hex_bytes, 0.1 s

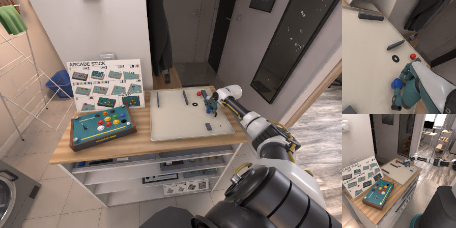R 249 587 661, 0 100 0, -40 0 92, 15, tips 16 26 106, 17 68 108, 6 43 74, -10 40 66, -22 39 60. Base. Head -38 42. Camera 611, 1 69 73, 100 -1 0

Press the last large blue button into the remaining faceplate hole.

800800800800800800D9F80A8228098007DF7FF800800800800800800800800800800800800800800
